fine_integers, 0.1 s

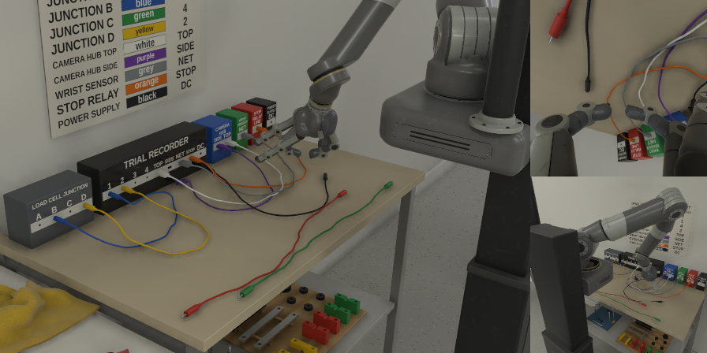R 510 -160 77, 34 -25 -91, 71 70 8, 20, tips 0 -23 157, 30 125 157, 0 20 160, -30 124 157. Base. Camera -388 1323 761, 52 -76 -40, -82 -58 3
51012,-15981,7698,10766,24878,-1269,1987,0,-2284,15732,3034,12477,15697,0,2033,15968,-3034,12430,15686,0,0,0

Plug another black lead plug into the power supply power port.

47355,-18019,6186,12563,24179,-2069,1976,0,-2321,15749,3034,12448,15711,0,2020,15976,-3034,12440,15675,11,0,-3
